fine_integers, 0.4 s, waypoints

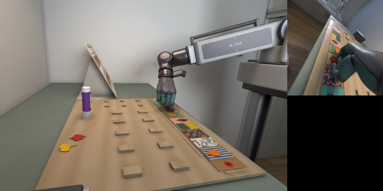R 486 -107 871, 3 9 -100, 38 92 9, 1, tips 18 34 104, 18 62 104, 6 37 87, -9 31 78, -19 32 70. Base. Camera 830 454 1100, -37 -89 -26, -93 36 5
48562,-10721,87131,6113,30618,1409,54,1761,3376,10361,1840,6190,10391,612,3670,8654,-880,3116,7796,-1860,3214,7016,0,0,0

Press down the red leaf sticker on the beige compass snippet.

48562,-10721,86931,6081,31029,662,46,1739,3341,10411,1823,6244,10431,604,3641,8701,-889,3135,7720,-1837,3210,7116,4,-7,-1
